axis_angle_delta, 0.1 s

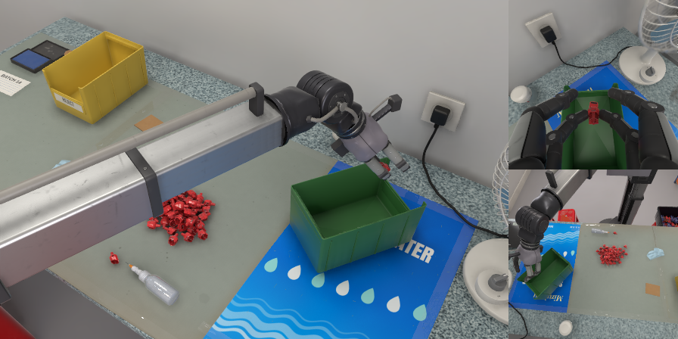R 469 914 214, 38 50 -78, 80 -60 0, 43, tips 18 -29 147, 18 29 146, -18 15 146, -18 -14 146. Camera 630 196 899, -38 58 -72, 84 55 0

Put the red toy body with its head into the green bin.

position: 0.1 0.4 0.3; rotation: 0.64 -0.38 0.67 1.5; gripper: 4.2; thumb: 0.0 0.0 0.1; index: 0.0 0.0 0.0; middle: 0.0 -1.6 -0.6; ring: 0.0 1.6 -0.7
